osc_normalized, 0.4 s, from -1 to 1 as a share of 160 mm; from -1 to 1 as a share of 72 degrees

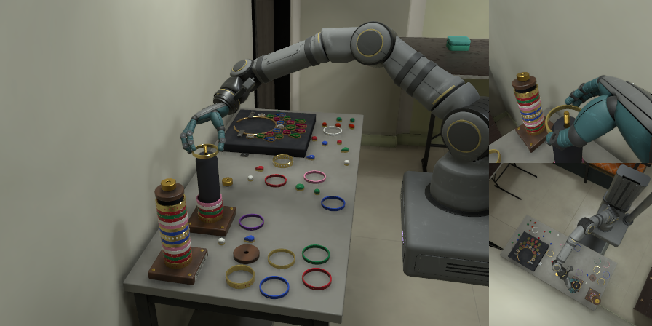R 610 26 205, -21 71 -67, 92 37 10, 51, tips 15 7 105, 18 68 106, 4 74 105. Base. Camera 262 980 709, 23 -85 -48, -97 -24 -4

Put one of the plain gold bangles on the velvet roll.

[0.000, -0.001, -0.437, 0.000, 0.000, 0.000, 0.09, 0.000, 0.000, 0.000, 0.000, 0.000, 0.000, 0.000, 0.000, 0.000, 0.000, 0.000, 0.000]
